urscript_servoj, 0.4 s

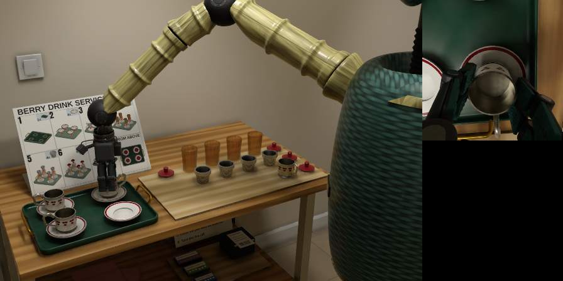R joints 120 22 18 82 -39 -46 1, 863 -302 72, 1 0 -100, 32 -95 0, 56. Torso joints 634. Base. Camera 269 997 809, 18 -90 -39, -98 -19 0
servoj([2.0941, 0.3813, 0.3227, 1.4374, -0.6761, -0.7953, 0.0211])
rq_move(127)
set_torso([0.634])
set_base([0.000, 0.000, 0.0000])

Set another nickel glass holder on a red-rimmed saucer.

servoj([2.0940, 0.3826, 0.3230, 1.4371, -0.6766, -0.7955, 0.0207])
rq_move(83)
set_base([0.000, 0.000, 0.0002])
